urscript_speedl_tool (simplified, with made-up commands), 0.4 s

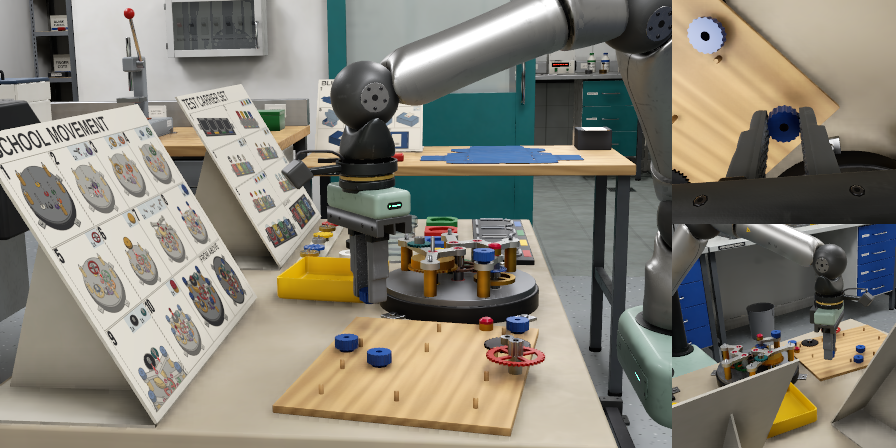R 33 280 1040, 1 100 1, -50 0 87, 22. Base. Camera 337, 0 19 98, 100 2 0

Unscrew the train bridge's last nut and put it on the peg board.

speedl(in_tool([0.021, -0.007, 0.073, 0.00, 0.00, 0.25]), a=5)
rq_move(255)
set_base([0.000, 0.000, 0.000])
